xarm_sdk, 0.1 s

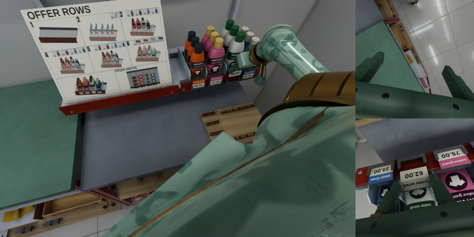R 321 -571 1033, 48 -23 -85, 44 90 0, 55. L 324 379 1350, 1 1 -100, -43 90 0, 110. Base. Head -41 56. Camera 90 -46 1456, 42 -36 -83, -66 -75 0
right.set_servo_cartesian([320.6, -571.4, 1032.6, 179.7, 32.1, 153.8])
right.set_gripper_position(425)
left.set_servo_cartesian([324.4, 378.9, 1349.9, 179.9, 0.5, -154.5])
left.set_gripper_position(850)
base.move(0.0, 0.0, 0.0)
head.move(-41.1, 56.5)

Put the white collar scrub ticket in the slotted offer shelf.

right.set_servo_cartesian([322.4, -572.6, 1029.2, 179.7, 32.1, 154.0])
right.set_gripper_position(348)
left.set_servo_cartesian([324.3, 379.0, 1349.9, 179.9, 0.5, -154.5])
